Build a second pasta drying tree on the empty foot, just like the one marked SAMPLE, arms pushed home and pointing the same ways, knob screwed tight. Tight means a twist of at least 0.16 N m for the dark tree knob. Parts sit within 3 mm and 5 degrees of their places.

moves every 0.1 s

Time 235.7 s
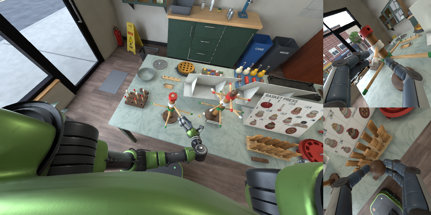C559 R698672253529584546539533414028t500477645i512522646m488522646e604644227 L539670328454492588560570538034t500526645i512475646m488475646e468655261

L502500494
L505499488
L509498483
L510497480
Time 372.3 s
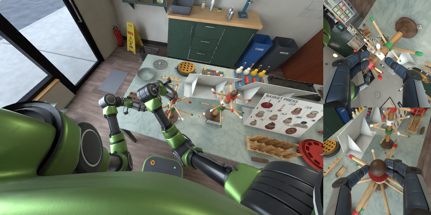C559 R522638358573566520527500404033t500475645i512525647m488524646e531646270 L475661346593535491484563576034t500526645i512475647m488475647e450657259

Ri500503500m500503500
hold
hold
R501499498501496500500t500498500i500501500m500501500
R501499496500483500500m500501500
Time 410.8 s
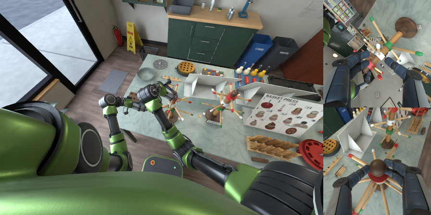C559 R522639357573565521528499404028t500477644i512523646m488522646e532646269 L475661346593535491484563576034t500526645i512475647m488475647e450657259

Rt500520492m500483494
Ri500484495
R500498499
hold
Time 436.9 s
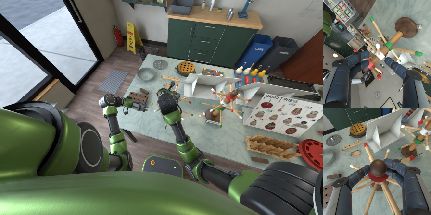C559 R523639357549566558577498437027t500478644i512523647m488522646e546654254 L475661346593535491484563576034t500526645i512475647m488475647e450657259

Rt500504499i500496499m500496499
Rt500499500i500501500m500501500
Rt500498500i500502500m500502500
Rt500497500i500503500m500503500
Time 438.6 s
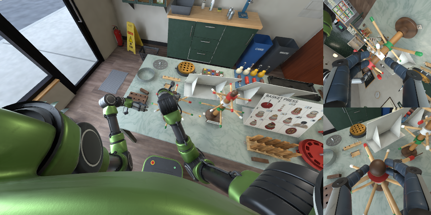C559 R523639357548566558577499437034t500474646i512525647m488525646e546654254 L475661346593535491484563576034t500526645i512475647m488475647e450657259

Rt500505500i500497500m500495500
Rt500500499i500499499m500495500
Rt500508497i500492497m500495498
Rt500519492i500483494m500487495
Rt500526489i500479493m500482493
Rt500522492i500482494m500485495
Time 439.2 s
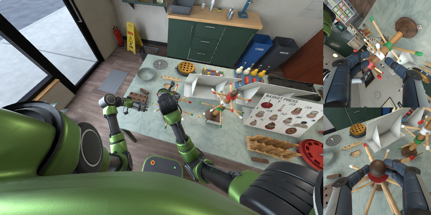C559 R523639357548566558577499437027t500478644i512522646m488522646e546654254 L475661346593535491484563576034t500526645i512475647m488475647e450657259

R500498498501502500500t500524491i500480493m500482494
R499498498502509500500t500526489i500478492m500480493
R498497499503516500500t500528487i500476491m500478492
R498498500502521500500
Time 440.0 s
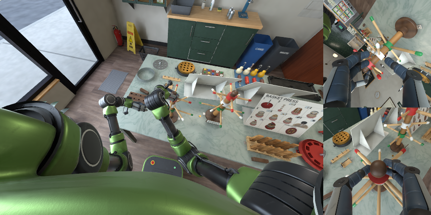C559 R522639357566564538551499414026t500479644i512522647m488523646e538651261 L475661346593535491484563576034t500526645i512475647m488475647e450657259

hold
hold
hold
R501499499501499501500
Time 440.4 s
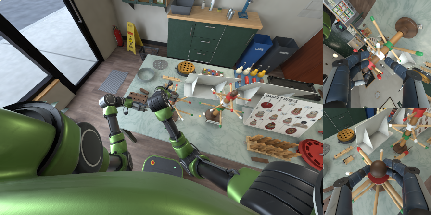C559 R522639357561564546561498421026t500479644i512522647m488522646e540652260 L475661346593535491484563576034t500526645i512475647m488475647e450657259

hold
Rt500524490i500477491
Rt500512496i500489497m500489497
Rt500499500i500500501m500500501
Rt500499500i500502500m500502500
Rt500498500i500503500m500503500
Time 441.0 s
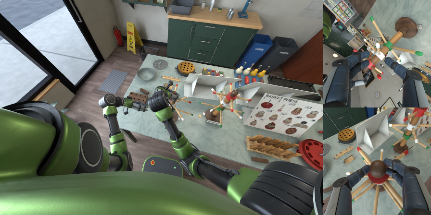C559 R522639357561565546561499421030t500477644i512523648m488524647e540652259 L475661346593535491484563576034t500526645i512475647m488475647e450657259

Rt500497499i500504499m500504499
Rt500494500i500506499m500505499
Rt500494501m500504500
Rt500496501i500503500
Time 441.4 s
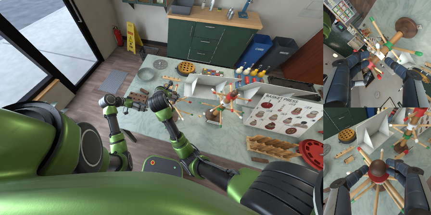C559 R522639357561565546561499421040t500471644i512529647m488529646e541652259 L475661346593535491484563576034t500526645i512475647m488475647e450657259

hold
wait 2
R498492497t500495501i500504500m500504500
R495485494
R492477492m500504500
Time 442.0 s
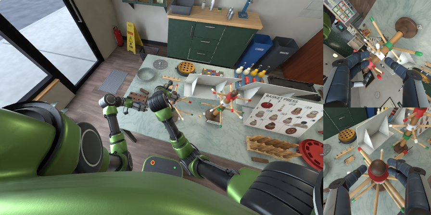C559 R522637357561565546561499421048t500467646i512532647m488532647e540652260 L475661346593535491484563576034t500526645i512475647m488475647e450657259

R493473491
R500471490500501501500
R511472491500503503500
R531479493500505507500
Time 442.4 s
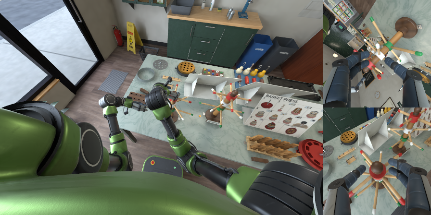C559 R521628354560565546561500420051t500465646i512533647m488534646e537650263 L475661346593535491484563576034t500526645i512475647m488475647e450657259

R551489495500507509500
R569497497501509511500
R579503497501510512500
R585505498502511513500
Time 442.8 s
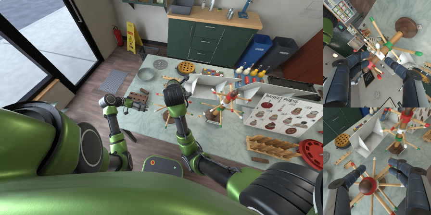C559 R540626353556572541553507415051t500465646i512533647m488534646e544651263 L475661346593535491484563576034t500526645i512475647m488475647e450657259

R586507497502511513500
R582507497502511513500
R576506497502510512500
R564505497502508510500
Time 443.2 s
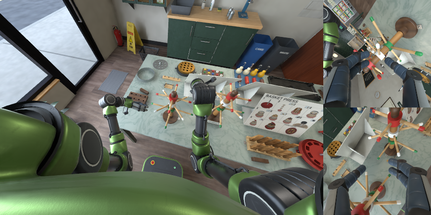C559 R568629352549579536540516410051t500465646i512533647m488534646e555653260 L475661346593535491484563576034t500526645i512475647m488475647e450657259

R550504498502507507500
R530502498
hold
hold
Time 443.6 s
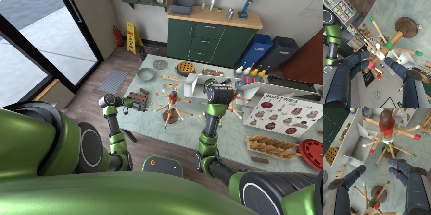C559 R580630351546582535533520408051t500465646i512533647m488534646e559654259 L475661346593535491483563576034t500526645i512475647m488475647e450657259

R500500499500500500500
hold
hold
hold
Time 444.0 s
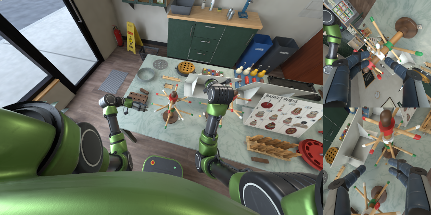C559 R581630351546582535533520408051t500465646i512533647m488534646e559654259 L475661346593535491484563576034t500526645i512475647m488475647e450657259

L487496502t500509500i500492500m500492500
L473493504t500513500i500487500m500487500
L456490508
L448489510
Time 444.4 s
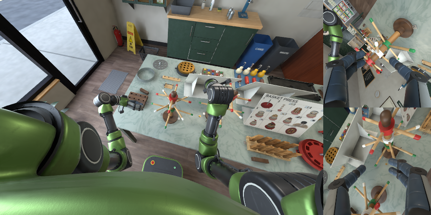C559 R581630351546582535533520408051t500465646i512533647m488534646e559654259 L466659348593535491483563576057t500537645i512464647m488464647e448657263

R500499499 L449489509
L457490507
L473493504t500501500
L487496501
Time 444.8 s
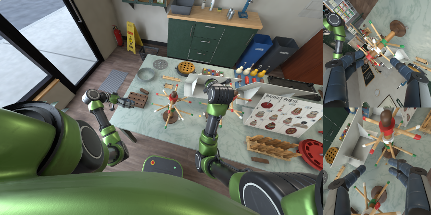C559 R581630351546582535533520408051t500465646i512533647m488534646e559654259 L452656351593535491484563576060t500539645i512462647m488462647e443656271

hold
hold
hold
hold
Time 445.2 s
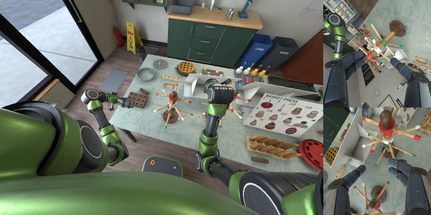C559 R581630351546582535533520408051t500465646i512533647m488534646e559654259 L452656351593535491484563576060t500539645i512462647m488462647e442656272

hold
hold
hold
hold
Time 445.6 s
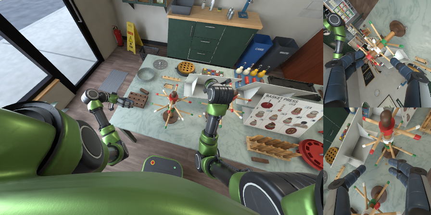C559 R581630351546582535533520408051t500465646i512533647m488534646e559654259 L452656351593535491484563576060t500539645i512462647m488462647e442656272

hold
hold
hold
hold
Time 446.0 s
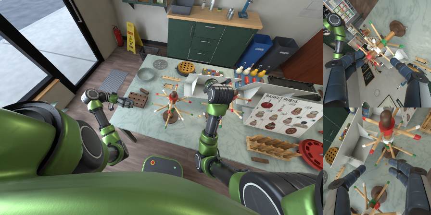C559 R581630351546582535533520408051t500465646i512533647m488534646e559654259 L452656351593535491484563576060t500539645i512462647m488462647e442656272

done
